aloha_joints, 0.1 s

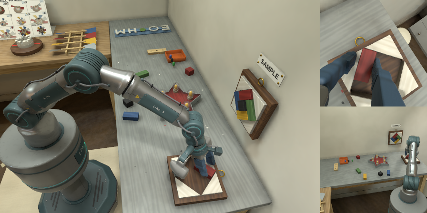R joints 17 48 75 -13 39 -146, 733 -248 49, 26 -23 -94, -67 -75 0, 45. Torso joints 82. Base. Camera 526 -620 822, 6 70 -72, 100 -8 0
[0.292, 0.837, 1.304, -0.229, 0.689, -2.551, 0.50, 0.082, 0.000, 0.000, 0.000]

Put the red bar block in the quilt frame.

[0.293, 0.838, 1.308, -0.242, 0.686, -2.544, 0.57, 0.082, 0.000, 0.000, 0.000]
